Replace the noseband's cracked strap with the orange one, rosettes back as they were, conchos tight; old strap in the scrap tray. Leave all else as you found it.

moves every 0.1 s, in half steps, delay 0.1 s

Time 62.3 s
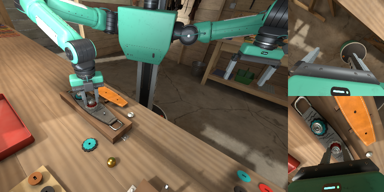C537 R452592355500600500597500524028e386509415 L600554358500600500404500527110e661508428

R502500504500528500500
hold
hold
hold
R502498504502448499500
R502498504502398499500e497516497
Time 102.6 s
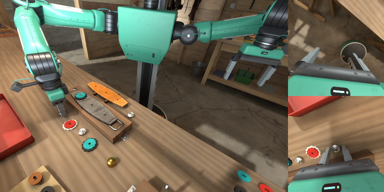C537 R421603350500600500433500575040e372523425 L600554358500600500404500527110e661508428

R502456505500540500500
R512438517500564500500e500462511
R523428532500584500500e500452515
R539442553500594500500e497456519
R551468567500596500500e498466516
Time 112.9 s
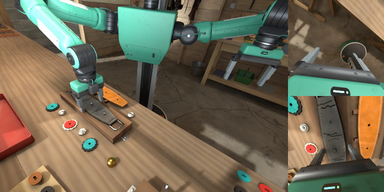C537 R452596356499600500562500578082e387511414 L600554358500600500404500527110e661508428

hold
R499498503499500498494
hold
R499498503500500500494
hold
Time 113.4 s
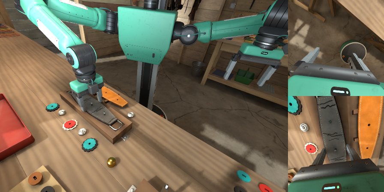C537 R452596355500600500562500578070e386512414 L600554358500600500404500527110e661508428

R499498503500500500494
hold
hold
hold
R499490503500500500494
R499480503
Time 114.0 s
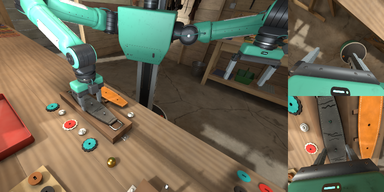C537 R452596355500600500562500578064e387511414 L600554358500600500404500527110e661508428

R499468503e505482502
R494462501
R472466495
R443474486
R413484475
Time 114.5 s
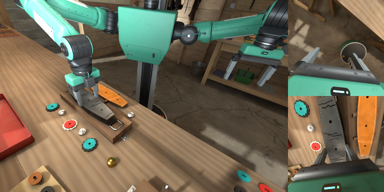C537 R448588354500600500562500578064e386508416 L600555358500600500404500527110e661508428

R392492467
R382498465
R382498465e473514523
R382498465e479512518
R379498464e484516514
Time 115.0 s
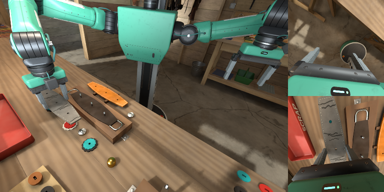C537 R419587345500600500562499578064e376511424 L599554358500600500404500527110e661508428

R379500464e488522507
R379500464e494522501
R382498465
R387500467
R402506471
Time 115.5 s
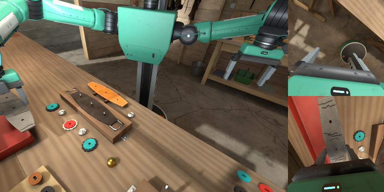C537 R385587334501600501562499578064e373518425 L599554358500600500404500527110e661509428

R422512475
R450516485
R473518494
R491510500
hold
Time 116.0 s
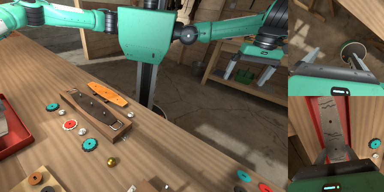C537 R372591330500600500562500578064e375522423 L599554358500600500404500527110e661509428

R501498502
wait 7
R501498502
hold
hold
hold
hold
hold
hold
R502506504
R502518505
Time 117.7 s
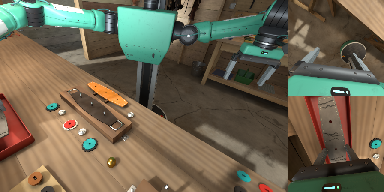C537 R372591330500600500562500578064e375522422 L599554358500600500404500527110e661509428

R502536505
R502546505
R502540504
R499530503
R499518503
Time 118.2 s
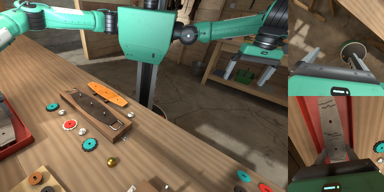C537 R373601331500600500562500578064e375527422 L599554358500600500404500527110e661509428

R500512504
R501506502
R501504502
hold
hold
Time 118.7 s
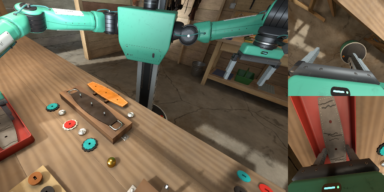C537 R373604331500600500562500578064e375528421 L599554358500600500404500527110e661509428

R499502503500500500512
hold
hold
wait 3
R501492502
R501484502
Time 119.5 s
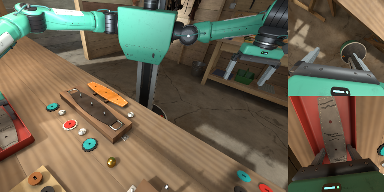C537 R373604331500600500562500578076e375528421 L599554358500600500404500527110e661509428

R499474503
R499468503e504482500
R499462503
R502458504500500500506
R511452510
